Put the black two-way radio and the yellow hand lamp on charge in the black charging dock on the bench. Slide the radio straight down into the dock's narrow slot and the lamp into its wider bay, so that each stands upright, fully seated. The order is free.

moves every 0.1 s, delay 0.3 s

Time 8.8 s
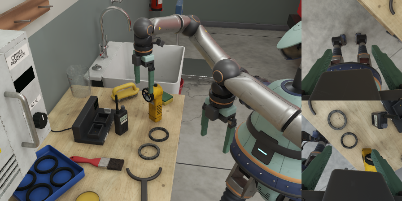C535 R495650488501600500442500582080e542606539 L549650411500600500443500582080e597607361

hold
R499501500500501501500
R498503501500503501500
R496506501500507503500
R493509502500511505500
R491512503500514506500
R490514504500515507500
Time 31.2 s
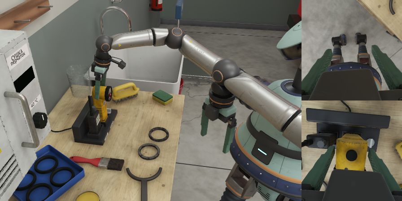C535 R446672514483598502517501599067e526615528 L549650411500600500443500582080e597608361

R503480500
R501491500
hold
hold
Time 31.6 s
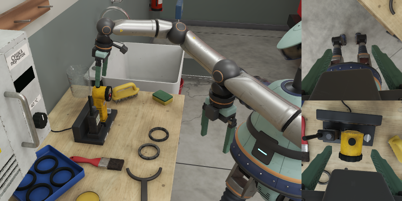C535 R449656513483598502517501599079e528609526 L549650411500600500443500582080e597608361

hold
hold
hold
hold
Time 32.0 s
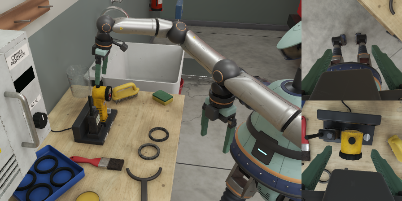C535 R449655513483599502517501599079e528608525 L549650411500600500443500582080e597608361

hold
hold
hold
hold
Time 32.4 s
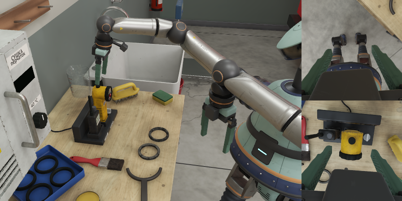C535 R449655513483599502517501599079e528608525 L549650411500600500443500582080e597608361

done
